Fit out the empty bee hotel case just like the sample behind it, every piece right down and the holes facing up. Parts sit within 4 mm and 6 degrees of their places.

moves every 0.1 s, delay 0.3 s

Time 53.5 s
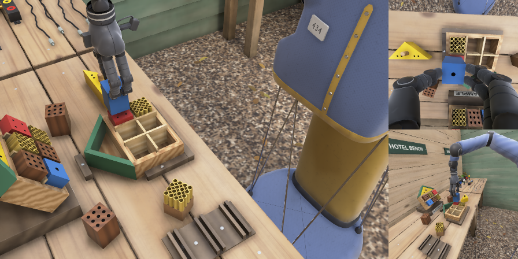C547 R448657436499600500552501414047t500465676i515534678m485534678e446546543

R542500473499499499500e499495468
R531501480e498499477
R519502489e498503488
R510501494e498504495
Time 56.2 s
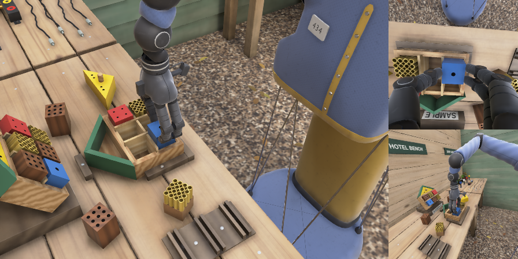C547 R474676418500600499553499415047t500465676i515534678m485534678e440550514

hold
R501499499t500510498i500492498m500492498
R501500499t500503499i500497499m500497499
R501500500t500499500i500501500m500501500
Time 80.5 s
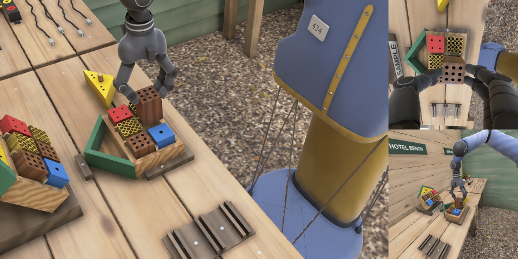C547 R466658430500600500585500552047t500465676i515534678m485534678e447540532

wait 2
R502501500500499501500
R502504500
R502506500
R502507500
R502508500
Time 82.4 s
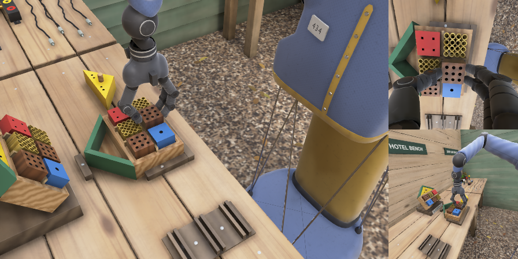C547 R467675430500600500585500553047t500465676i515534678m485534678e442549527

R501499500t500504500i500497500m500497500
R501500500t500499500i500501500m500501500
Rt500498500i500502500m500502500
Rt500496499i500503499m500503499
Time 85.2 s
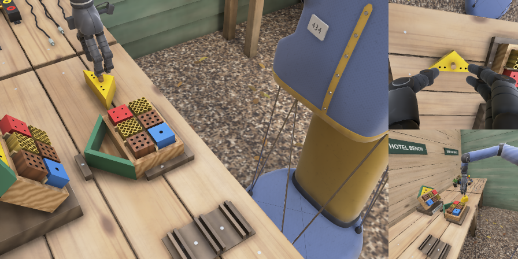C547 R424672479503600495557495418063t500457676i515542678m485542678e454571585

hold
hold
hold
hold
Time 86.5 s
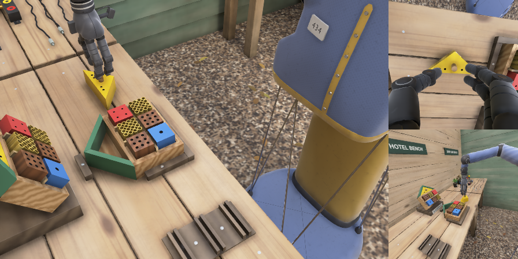C547 R424675479503600496557495418050t500463676i515535678m485535678e453572585

R502506500t500504500i500496500m500495500
R502506500500500500500t500504500i500496500m500495500
R502506500t500504500i500496500m500495500
R502504499t500504500i500496500m500495500
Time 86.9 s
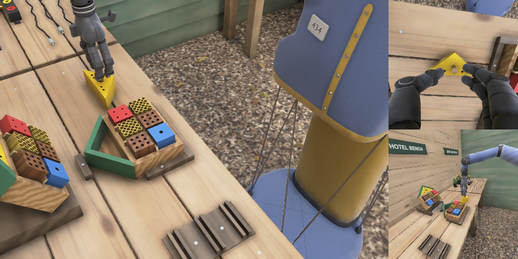C547 R425678480503600496556495418039t500468676i515530678m485530678e453573585

R502502499t500504500i500496500m500495500
R501501499t500504500i500496500m500495500
R501502500t500504500i500496500m500495500
R501502500t500504500i500496500m500495500
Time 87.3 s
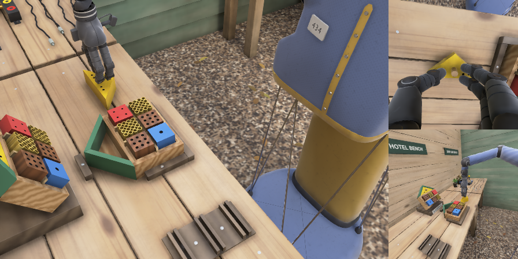C547 R425681480503600496556495418029t500473676i515525678m485524678e452575585

R502502500t500504500i500496500m500495500
Rt500504500i500496500m500494500
Rt500504500i500496500m500494499
Rt500504500i500496500m500494499
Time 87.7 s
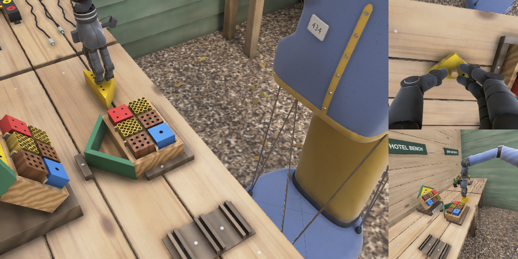C547 R425682480503600496556495418019t500478676i515521678m485518678e452575584

Rt500504500i500496500m500495500
Rt500504500i500496500m500499500
Rt500499500i500496500m500501500
Ri500496500
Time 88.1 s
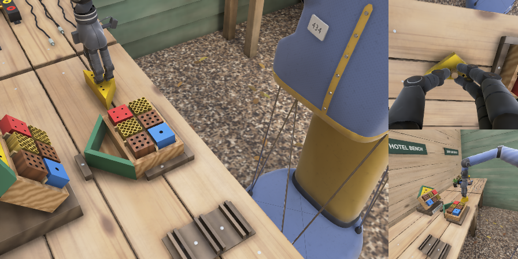C547 R425683480503600496556495418009t500483676i515516678m485512678e452576585

Ri500495500
Ri500495500
Rt500501500i500499500m500499500
R501496500t500505499i500498499m500496499e501498500
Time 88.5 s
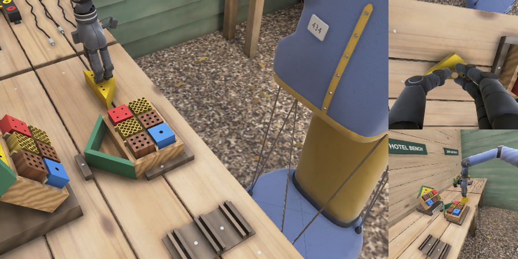C547 R425683480503600496556495418007t500483677i515512678m485512678e452576585

R501493499t500504499i500499499m500497499
R502482498500497500500t500504499i500498499m500497499
R502472496500493500500t500504499i500498499m500497499
R503466492500482500500t500505498i500497498m500496498e502484494
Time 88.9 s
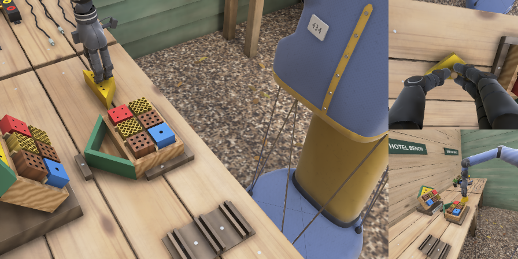C547 R425683480503600496556495418005t500483677i515510678m485512678e452575584

R504468488500472500500t500505498m500495498e500480488
R505473484500468500500t500506497i500496498e497482483
R505478481500467500500t500506497m500495498e496482480
R505483480500467500500e496482479
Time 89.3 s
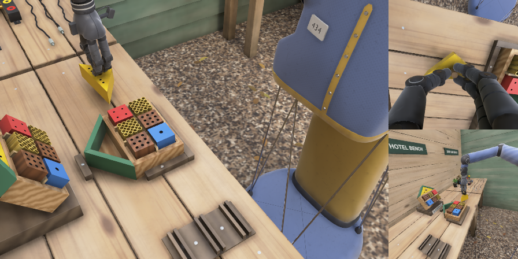C547 R426673478503600496567495426003t500485676i515509678m485511678e453570583

R506485478500466500500t500506498i500496498m500494498
R507488477500466500500
R507490476500467500500
R507491476500467500500e495485475
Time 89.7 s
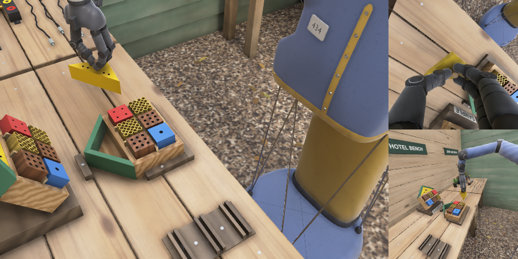C547 R427664471505600498593495465002t500485676i515509677m485511678e452561575

R507492475500466500500e496484474
R508494475499467500500e496487474
R508496475499467500500e496489475
R507496475499467500500e496490474
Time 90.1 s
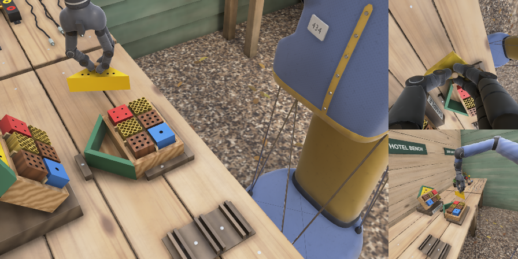C547 R429660461505600501599495514002t500485676i515509677m485510678e449554564

R507497475500467501500e497490473
R507497475500467501500e497491473
R508498475499467500500e498492474
R508498475499467500500e498492475
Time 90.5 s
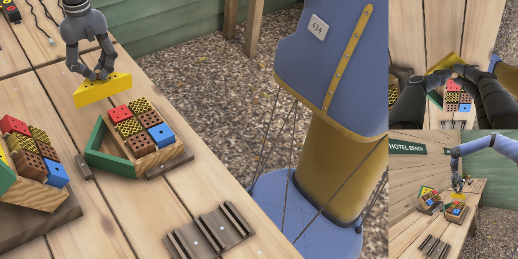C547 R432659451505600503580494559002t500485676i515509677m485510678e448548551

R507498476500467500500e499492475
R507498475500466500500e499492474
R508499475499466500500e500493475
R508499475499467500500
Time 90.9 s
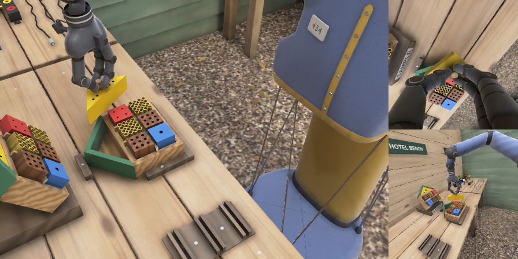C547 R434659440502600505543495590002t500485676i515509677m485510678e447543539

R508499475499467500500
R508500473499467500500
R508502471499468501500e502494471
R508505471500476501500
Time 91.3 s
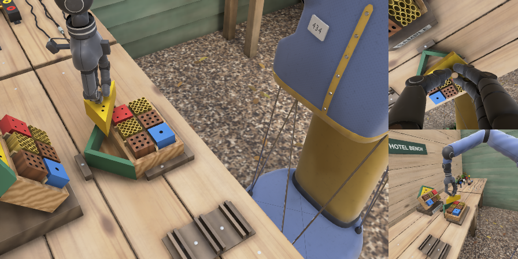C547 R437659430500600505495495600002t500485676i515509677m485510678e448539528

R508508473500485500500
R506509482499493500500
R503507492
R502502499
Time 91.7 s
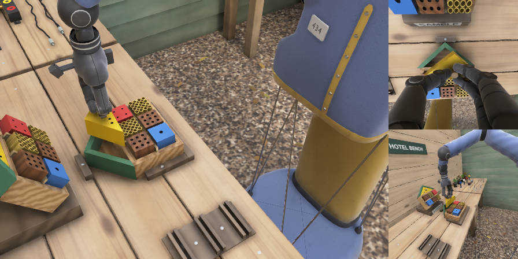C547 R439660418497600505453494588002t500485676i515509677m485510678e448536515

hold
R502499499
hold
hold
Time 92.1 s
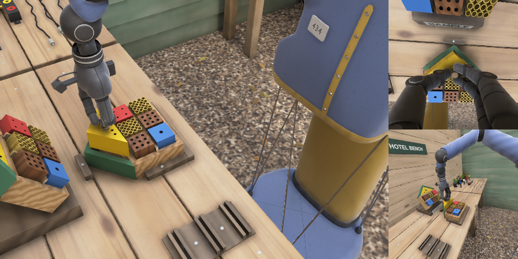C547 R440664413497600504447495585002t500485676i515509677m485510678e447537511

R501498500
hold
hold
hold
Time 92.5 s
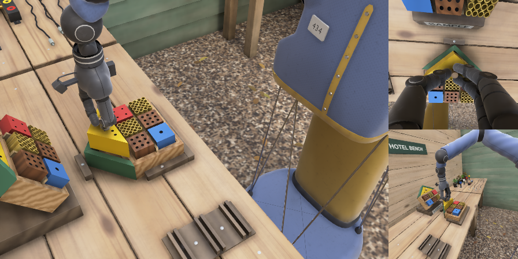C547 R440664413497600504447495585002t500485676i515509677m485510678e447538511

R502498500501500500500
R502499500502501500500
R502500500503502499500
R502500500504502499500
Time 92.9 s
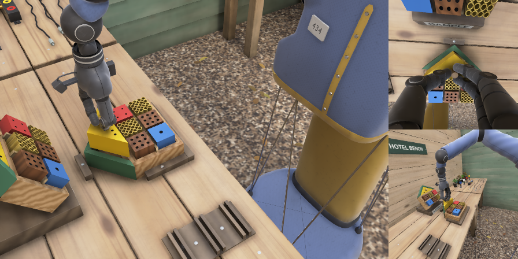C547 R440664413497600504447495585002t500485676i515509677m485510678e447538511

R502500500504502499500
R502502501
R501503501
R501503500
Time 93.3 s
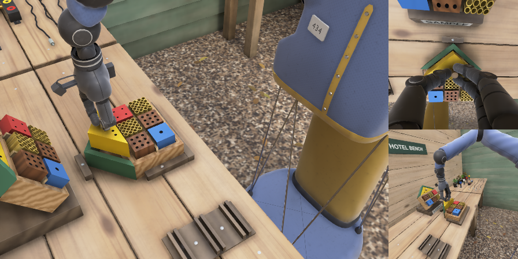C547 R441665413499600509449492586002t500485676i515509677m485510678e447537507

R501503499
R500502498
R498501498
R499502499
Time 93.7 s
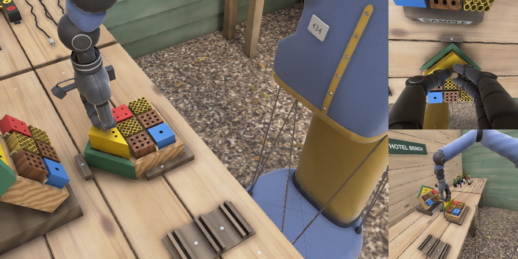C547 R441667414499600510450491586002t500485676i515509677m485510678e447538506

R501503499
R502504500
R502504500
R502504500
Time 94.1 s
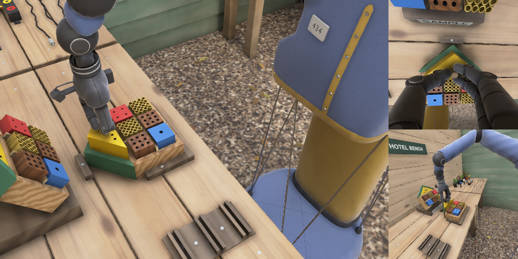C547 R440668413499600510450491586002t500485676i515509677m485510678e446539505

R502504500
R502504500
R501504500
R501504500
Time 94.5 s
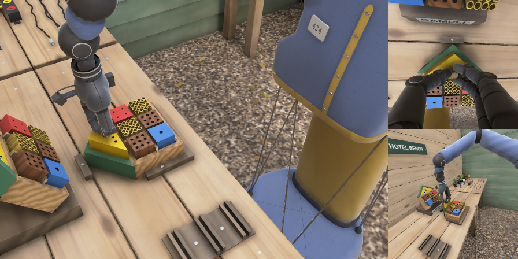C547 R440671413499600510450491586002t500485676i515509677m485510678e446540504

R502504500
R502504500
R501504499
R501504499
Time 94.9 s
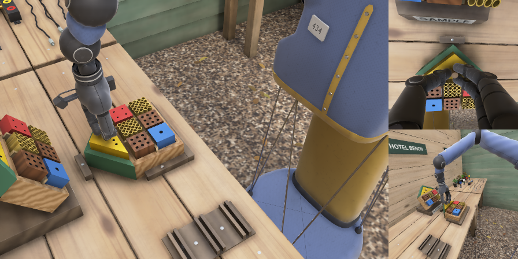C547 R440673413499600510450491586002t500485676i515509677m485510678e445542504

R502504500e499503496
R502504500
R502504500
R501504500
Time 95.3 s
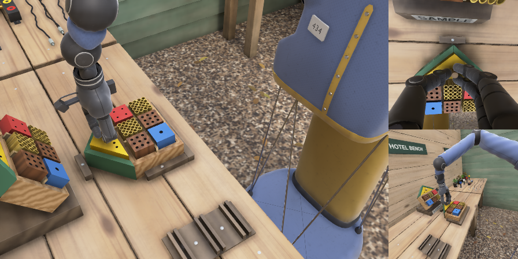C547 R440676413499600510450491586002t500485676i515509677m485510678e444543503

R501504500
R501504500
R502504500
hold
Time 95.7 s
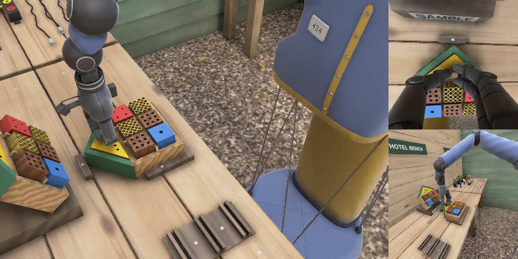C547 R440678413499600510450491586002t500485676i515509677m485510678e444544503

hold
hold
R501500500t500505498i500497499m500496498
Rt500501499i500502500m500501499
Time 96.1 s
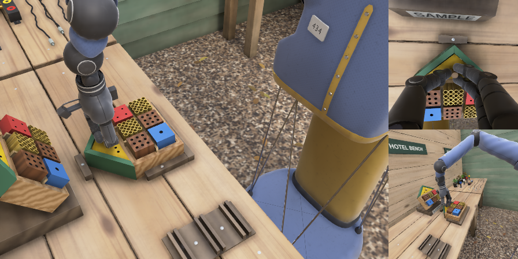C547 R440680413499600510450491586002t500485676i515509677m485510678e443546502

Rt500496500i500509501m500507500
Rt500493501i500511501m500509501
R501498499t500493501i500511501m500509501
R502496499t500496501i500506501
R502490500i500502500m500502500
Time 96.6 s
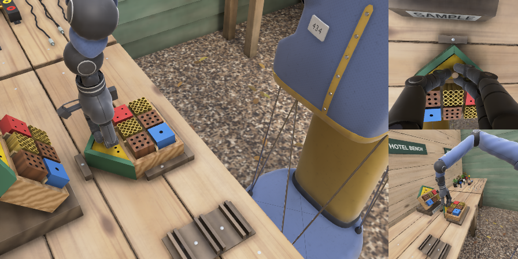C547 R440680413499600510450491586005t500485676i515511677m485512677e443546502

R501484500
R501483500
R502486499
R502492499
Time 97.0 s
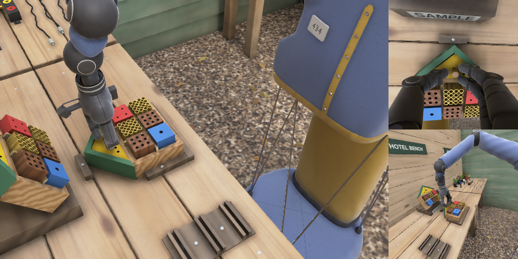C547 R440679413499600510450491586020t500478677i515521678m485520678e443545503

R501496499
hold
hold
R502488501t500496500i500504500m500504500
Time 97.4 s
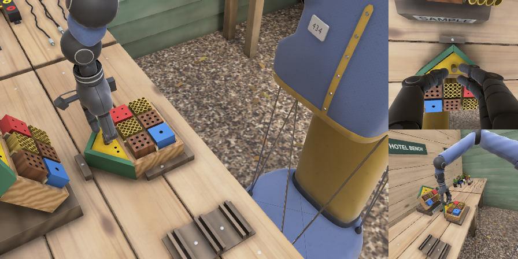C547 R440674413499600510450491586020t500478677i515520678m485520678e445542504

R503477503t500488500i500512500m500512500e507488506
R505466512t500480500i500520500m500520500e510482516
R508461523t500475500i500525500m500525500e512481527
R510463532t500475500i500526500m500526500
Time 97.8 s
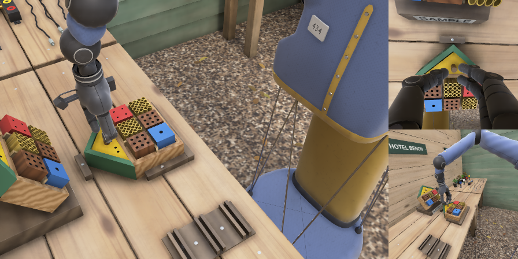C547 R440672413499600510450491586021t500478677i515521678m485521678e445542504

R511471535i500518500
R509481528501500499500
R506488518
R504494508
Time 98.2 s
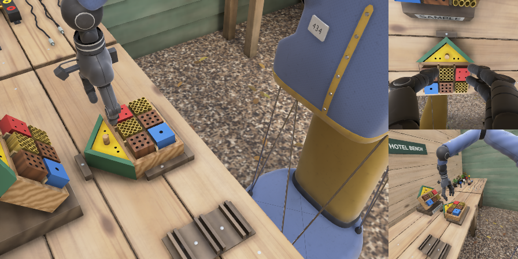C547 R443658422499600509450491586071t500452677i515545678m485546679e450533516

hold
hold
R501499500
hold
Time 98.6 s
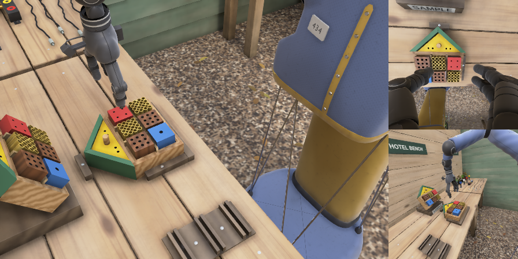C547 R445652431499600510450491586090t500443677i515555678m485555678e452531525

hold
hold
hold
hold
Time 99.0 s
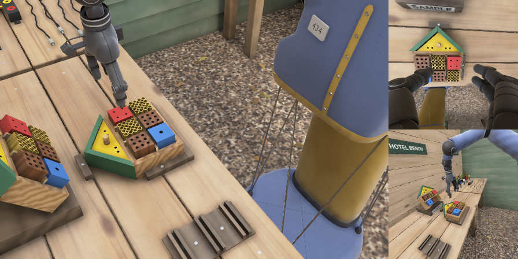C547 R445652431500599510450491586090t500443677i515555678m485556678e453531525

hold
hold
hold
hold
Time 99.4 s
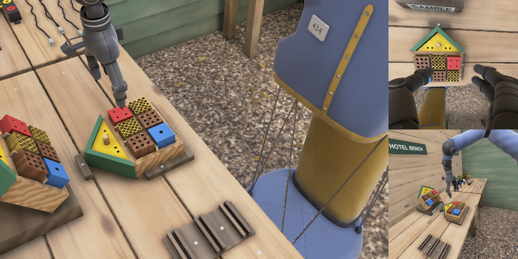C547 R445652431500599510450491586090t500443677i515555678m485556678e453531525

hold
hold
hold
hold
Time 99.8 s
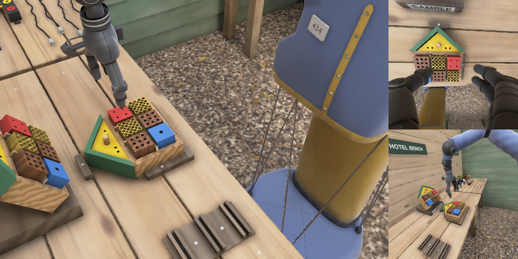C547 R445652431500599510450491586090t500443677i515555678m485556678e453531525

done
